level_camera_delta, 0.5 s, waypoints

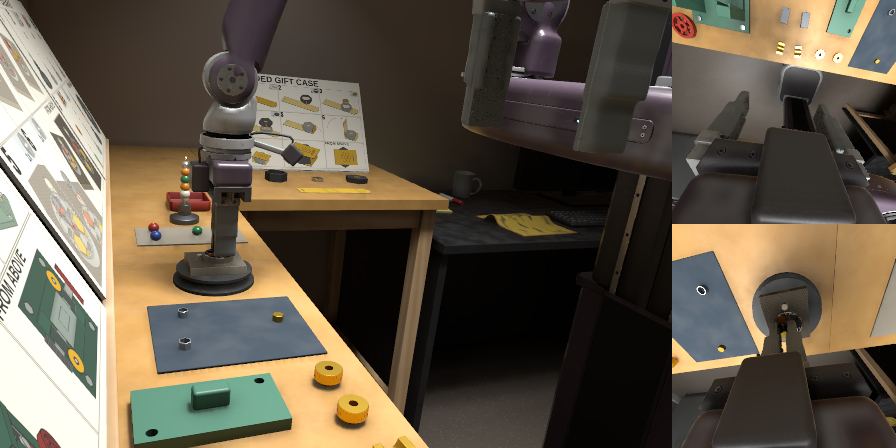R -131 249 700, 1 100 0, -38 0 93, 11. L 126 17 337, 0 100 0, -37 0 93, 94. Base. Camera 304, 3 28 96, 99 -10 0

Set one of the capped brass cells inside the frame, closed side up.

R500502501500500501515 L500500500500500500500 B500500500
